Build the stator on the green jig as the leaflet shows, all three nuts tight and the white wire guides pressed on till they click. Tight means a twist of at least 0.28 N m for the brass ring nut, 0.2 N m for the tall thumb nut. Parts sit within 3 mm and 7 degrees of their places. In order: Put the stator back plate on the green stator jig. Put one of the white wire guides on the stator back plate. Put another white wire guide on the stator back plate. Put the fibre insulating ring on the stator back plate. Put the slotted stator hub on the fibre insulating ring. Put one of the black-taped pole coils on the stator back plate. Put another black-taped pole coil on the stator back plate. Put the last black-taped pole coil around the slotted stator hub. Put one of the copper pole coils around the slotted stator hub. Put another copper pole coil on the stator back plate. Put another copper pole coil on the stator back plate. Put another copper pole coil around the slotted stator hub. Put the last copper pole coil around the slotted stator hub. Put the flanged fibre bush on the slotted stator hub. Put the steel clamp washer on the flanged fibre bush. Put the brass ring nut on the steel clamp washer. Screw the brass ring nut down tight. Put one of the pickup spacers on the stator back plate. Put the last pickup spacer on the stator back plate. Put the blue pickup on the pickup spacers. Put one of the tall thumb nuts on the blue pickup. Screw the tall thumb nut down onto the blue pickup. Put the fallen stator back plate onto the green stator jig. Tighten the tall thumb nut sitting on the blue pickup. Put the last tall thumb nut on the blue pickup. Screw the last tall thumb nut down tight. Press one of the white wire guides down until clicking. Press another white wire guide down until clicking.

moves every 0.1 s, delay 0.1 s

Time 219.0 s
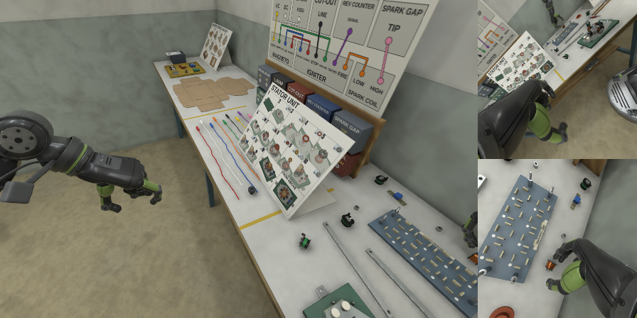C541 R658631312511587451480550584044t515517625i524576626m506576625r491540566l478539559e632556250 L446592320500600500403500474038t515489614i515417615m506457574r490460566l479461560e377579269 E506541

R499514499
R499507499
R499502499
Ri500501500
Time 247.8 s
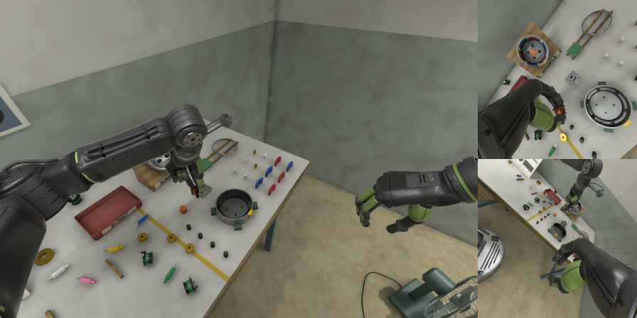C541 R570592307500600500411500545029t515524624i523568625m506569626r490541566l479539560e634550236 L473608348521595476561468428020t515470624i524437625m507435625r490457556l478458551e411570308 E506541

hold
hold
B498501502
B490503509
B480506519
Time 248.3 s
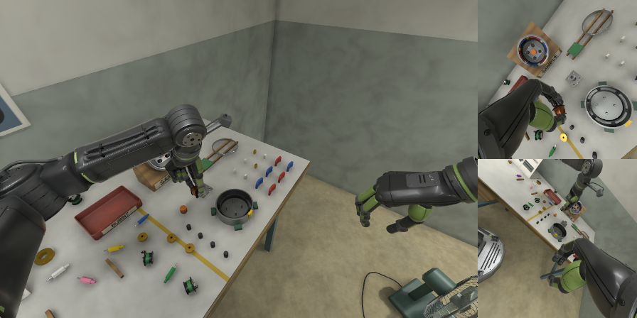C541 R570592307500600500411500545029t515524624i523568625m506569626r490541566l479539560e634550236 L473608348521595476561468428020t515470624i524437625m507435625r490457556l478458551e410570308 E506541

B469510530
L497497495501500500500 B460513538
B451515545
B445516551
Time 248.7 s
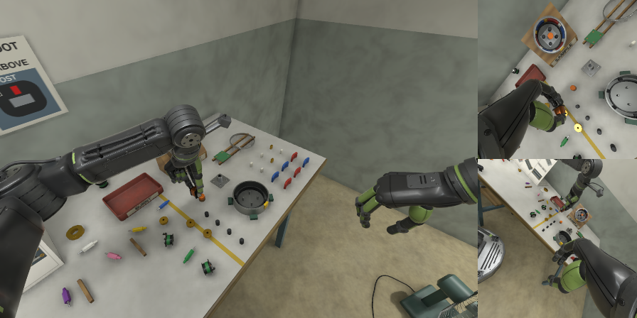C541 R569592306500600500411500545029t515524624i523568625m506569626r490541566l479539560e634550234 L472608347520595476561469428020t515470624i524437625m507435625r490457556l478458551e409570307 E506541

B442517556
B438517559
B437518560
B439518558
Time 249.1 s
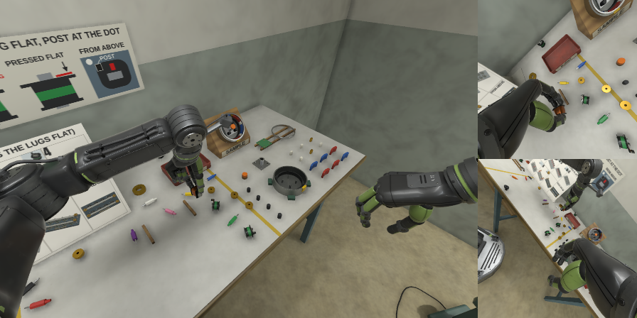C541 R570592306500600500411500545029t515524624i523568625m506569626r490541566l479539560e635550235 L473608348520595476561469428020t515470624i524437625m507435625r490457556l478458551e411570308 E506541

B441517556
B446515551
B452514545
B461512537
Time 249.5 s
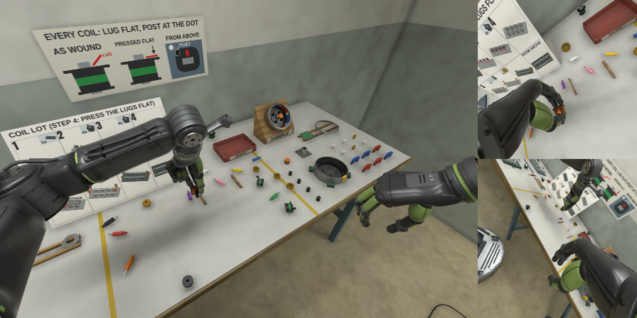C541 R570592307500600500411500545029t515524624i523568625m506569626r490541566l479539560e635550237 L473608349521595476561469428020t515470624i524437625m507435625r490457556l478458551e412570309 E506541

B470509529
B480506520
B490504509
B497505505
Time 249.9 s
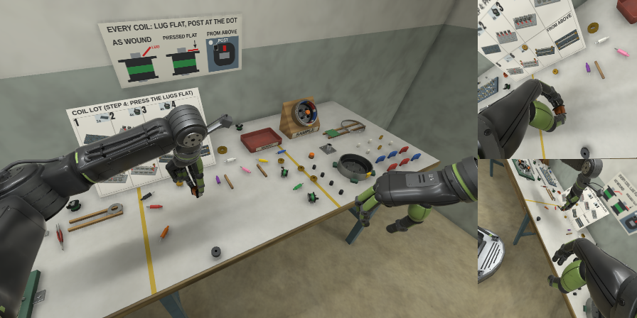C541 R570591307500600500411500545029t515524624i523568625m506569626r490541566l479539560e635550238 L473608349521595477561469427020t515470624i524437625m507435625r490457556l478458551e412570310 E506541

B497512512
B493523524
B489533535
B485543545
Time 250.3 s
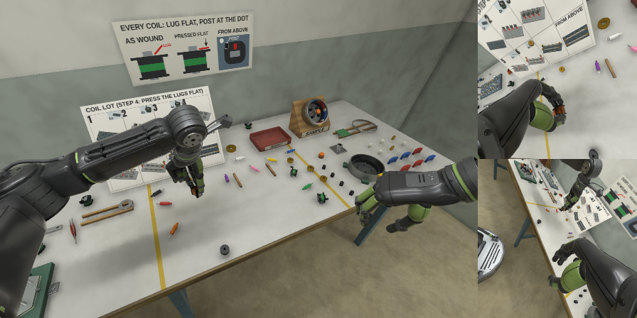C541 R569593307499600500411499545029t515524624i523568625m506569626r490541566l479539560e632550236 L472608348520595476562469428020t515470624i524437625m507435625r490457556l478458551e408570307 E506541

B482550552
B480555558
B478559562
B478560564
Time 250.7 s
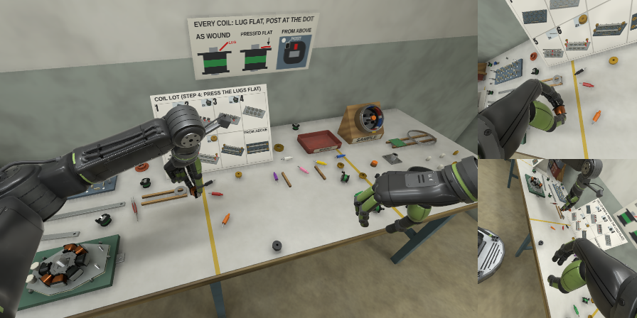C541 R569592307500600500411500545029t515524624i523568625m506569626r490541566l479539560e634550236 L472608348520595476561469428020t515470624i524437625m507435625r490457556l478458551e410570308 E506541

B478559563
B479557560
B481553556
B483547550
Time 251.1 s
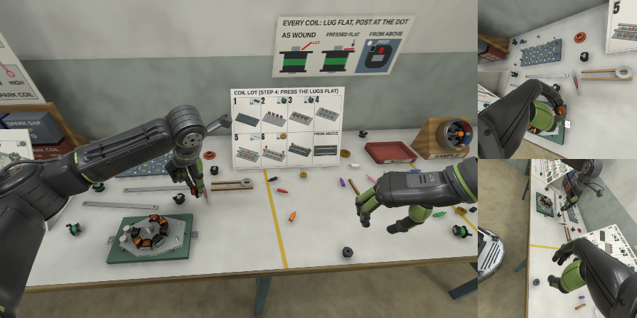C541 R570592306500600500411500545029t515524624i523568625m506569626r490541566l479539560e635550236 L473608348521595476561469428020t515470624i524437625m507435625r490457556l478458551e412570308 E506541

B486538540
B490529531
B494518520
B498508508
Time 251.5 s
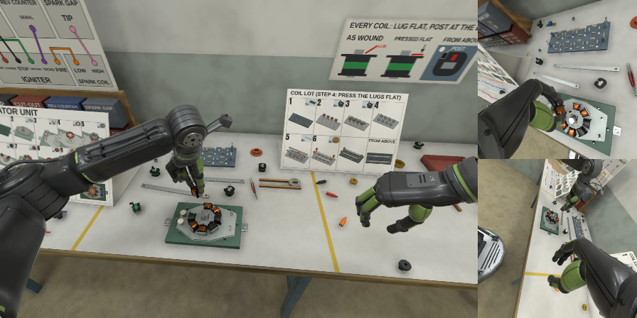C541 R571591307500600500411500545029t515524624i523568625m506569626r490541566l479539560e636550236 L474608348521595476561468428020t515470624i524437625m507435625r490457556l478458551e413570309 E506541

hold
hold
hold
hold
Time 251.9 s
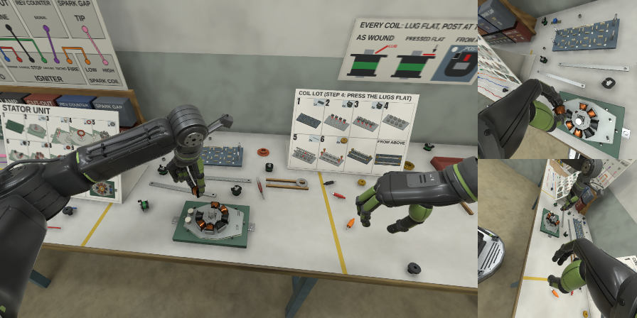C541 R570592307500600500411500545029t515524624i523568625m506569626r490541566l479539560e634550236 L473608348520595476561469427020t515470624i524437625m507435625r490457556l478458551e411570308 E506541

hold
hold
hold
hold
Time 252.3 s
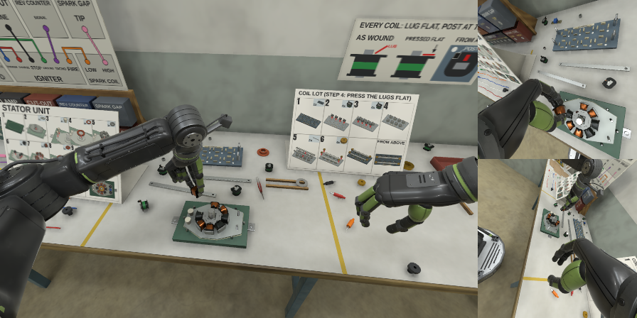C541 R570592307500600500411500545029t515524624i523568625m506569626r490541566l479539560e635550236 L473608348520595476561469428020t515470624i524437625m507435625r490457556l478458551e411570308 E506541

L502510499505500502500e499497500
L504523499509500503500e500500500
L505530499508499502500e502508499
L505530500
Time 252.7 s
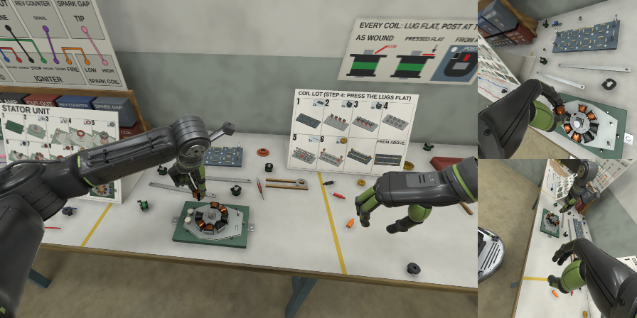C541 R570592307500600500411500545029t515524624i523568625m506569626r490541566l479539560e634550236 L474613349518597483562475426020t515470624i524437625m507435625r490457556l478458551e411570308 E506541

L503517500501500500500
hold
L499499499
hold
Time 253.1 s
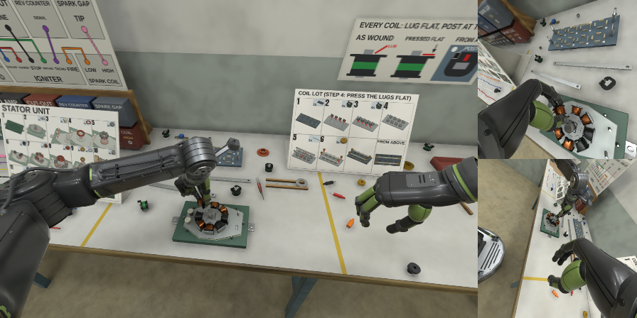C541 R570592307500600500411500545029t515524624i523568625m506569626r490541566l479539560e634550236 L475622349517597486563478425020t515470624i524437625m507435625r490457556l478458551e412573308 E506541

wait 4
L498499499
Lt503490497m499505498
hold
hold
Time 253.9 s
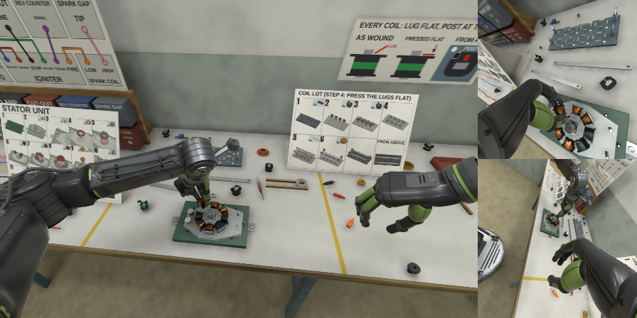C541 R570592307500600500411500545029t515524624i523568625m506569626r490541566l479539560e634550236 L475622349517597486563478425020t516470624i524437626m506435625r490457556l478458551e412573308 E506541

L501499500500501501500
L502500501500501502500t500490498m500503499
L501502501
L500504500500500501500
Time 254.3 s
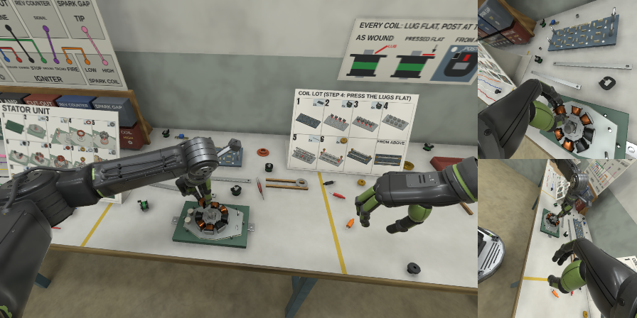C541 R570592307500600500411500545029t515524624i523568625m506569626r490541566l479539560e634550236 L476622350515598486563479425019t516470624i524437626m506435624r490457556l478458551e413573308 E506541

L499508499
L499510499
L500507498
L501503497
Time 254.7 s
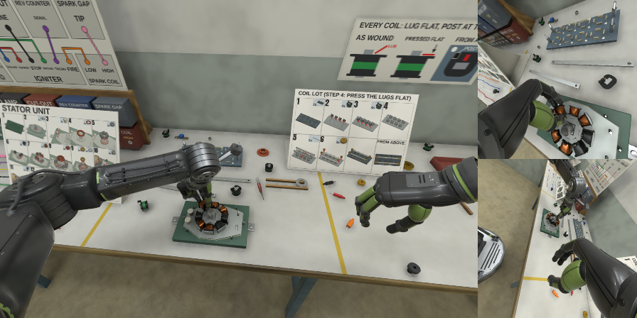C541 R570592307500600500411500545029t515524624i523568625m506569626r490541566l479539560e634550236 L476626350515598485563479425019t516470625i524437626m506435625r490457556l478458551e413575308 E506541

L500502498
L499502499
L499503499
L499504499
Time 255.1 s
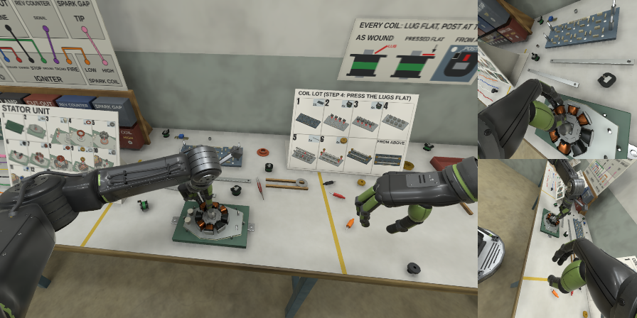C541 R570592307500600500411500545029t515524624i523568625m506569626r490541566l479539560e634550236 L476628349515598486563479425019t516470625i524437626m506435625r490457556l478458551e414576308 E506541

hold
Lt500491497
hold
hold
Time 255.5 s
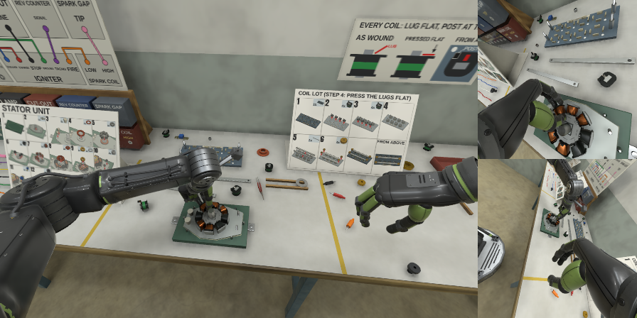C541 R570592307500600500411500545029t515524624i523568625m506569626r490541566l479539560e634550236 L476629349515598486563479425019t515470624i524437626m506435625r490457556l478458551e414576308 E506541

L499502499
L499504499
hold
Lt500493498i500505498m500503499
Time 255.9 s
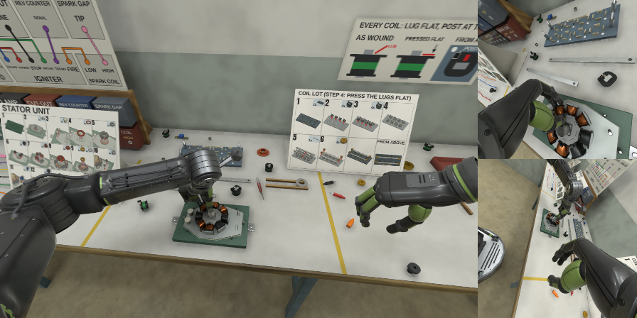C541 R570592307500600500411500545029t515524624i523568625m506569626r490541566l479539560e634550236 L476630349515598486563479425019t515470624i524437626m506435625r490457556l478458551e414577308 E506541

L499500499t500498500i500502500m500501500
L498500500t500501500i500499500m500499500
L498499500t500503500i499497500m500497500
L498499500
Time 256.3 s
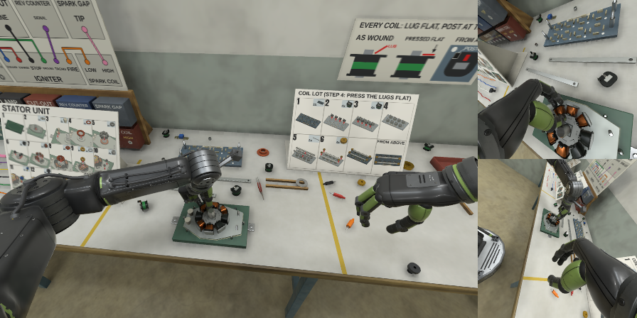C541 R570592307500600500411500545029t515524624i523568625m506569626r490541566l479539560e634550236 L476630349515598485563479425022t515471624i524436626m506434625r490457556l478458551e414577308 E506541

Li500498500m500499500
Lm500501500
hold
Lt500501500
L499498499
L499493499t499502500
L499486500
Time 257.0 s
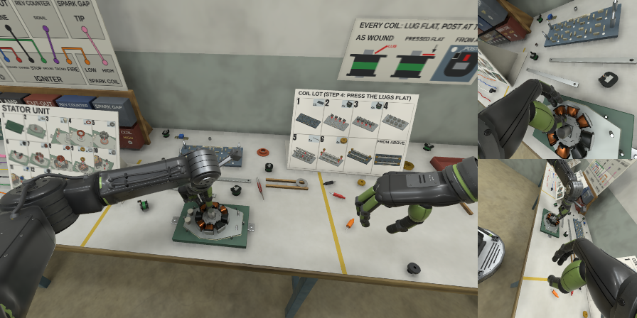C541 R570592307500600500411500545029t515524624i523568625m506569626r490541566l479539560e634550236 L475630350515598485563479425025t516473624i524433626m506433625r490457556l478458551e413577308 E506541

L499473500t500501500i500498500r500501501l500501501
L499461500t500506500i500493500m500494500r500501502l500500503e498481505
L499457500t500509500i500490500m500490500r500502506l500501504e499472507
L499459500r500501504l501503504e500466507
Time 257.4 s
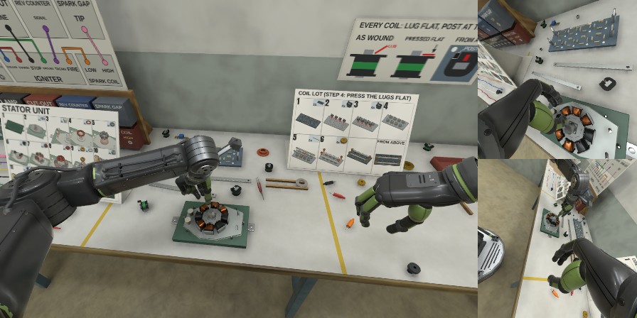C541 R570592307500600500411500545029t515524624i523568625m506569626r490541566l479539560e634550236 L475619350515598486563479425030t515476624i524430626m506432625r490458557l478459552e413572309 E506541

L499474499r500503504l501502505e499474504
Lr500502503
Lr500501503
Ll501500502
